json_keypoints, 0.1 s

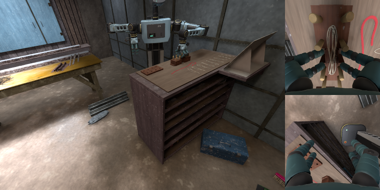R 399 -215 1028, 0 0 -100, -100 0 0, 89, tips 18 -53 131, 19 53 131, -19 53 131, -19 -53 131. L 398 232 941, 0 0 -100, 82 58 0, 34, tips 19 25 109, 19 -25 109, -19 -25 109, -19 25 110. Base. Camera 1682 -66 1403, -82 -8 -57, -4 100 -8
{"right": {"points": [398.7, -215.2, 1148.2, 453.2, -215.0, 1028.2, 343.9, -215.5, 1028.3], "thumb": [18.4, -52.7, 131.3], "index": [18.6, 52.8, 131.4], "middle": [-18.6, 52.8, 131.4], "ring": [-18.6, -52.8, 131.0]}, "left": {"points": [398.2, 232.1, 1060.6, 420.3, 247.8, 940.6, 376.2, 216.6, 940.5], "thumb": [18.6, 25.2, 109.4], "index": [18.6, -25.1, 109.5], "middle": [-18.6, -25.1, 109.3], "ring": [-18.6, 25.3, 109.6]}, "base": [0.0, 0.0, 0.000]}

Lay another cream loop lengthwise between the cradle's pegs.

{"right": {"points": [398.7, -215.1, 1148.2, 453.4, -215.0, 1028.1, 343.9, -215.4, 1028.2], "thumb": [18.4, -52.6, 131.3], "index": [18.6, 52.6, 131.2], "middle": [-18.6, 53.2, 131.4], "ring": [-18.6, -53.3, 131.4]}, "left": {"points": [398.4, 231.6, 1063.1, 420.5, 247.4, 943.1, 376.3, 216.0, 943.1], "thumb": [18.6, 25.8, 109.3], "index": [18.6, -25.6, 109.6], "middle": [-18.6, -26.1, 109.2], "ring": [-18.6, 26.1, 109.5]}, "base": [0.1, 0.0, 0.000]}
